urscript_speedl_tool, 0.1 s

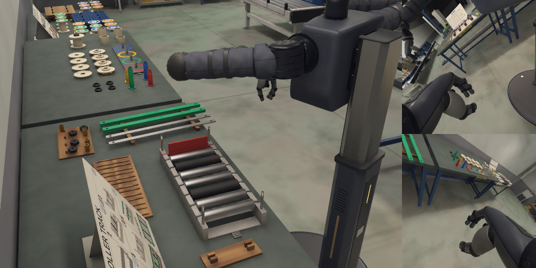R 503 598 1909, 0 100 0, -85 0 52, 41, tips 15 19 125, 24 75 126, 6 75 126, -10 40 66, -21 39 59. L 252 683 1528, 4 100 4, -89 5 -46, 20, tips 15 -29 124, 24 -64 125, 6 -65 126, -10 -40 66, -22 -39 60. Base. Camera 830, -1 49 87, 100 2 0

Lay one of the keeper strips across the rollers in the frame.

speedl(in_tool([0.146, 0.064, 0.031, -0.01, 0.01, 0.09]), a=5) # right
rq_move(178) # right
set_thumb([0.000, 0.000, 0.000]) # right
set_index([0.000, 0.000, 0.000]) # right
set_middle([0.000, 0.000, 0.000]) # right
set_ring([0.000, 0.000, 0.000]) # right
set_little([0.000, 0.000, 0.000]) # right
speedl(in_tool([-0.051, 0.133, -0.007, -0.01, -0.03, -0.35]), a=5) # left
rq_move(177) # left
set_thumb([0.000, 0.000, 0.000]) # left
set_index([0.000, 0.000, 0.000]) # left
set_middle([0.000, 0.000, 0.000]) # left
set_ring([0.000, 0.000, 0.000]) # left
set_little([0.000, 0.000, 0.000]) # left
set_base([0.000, 0.000, 0.00])
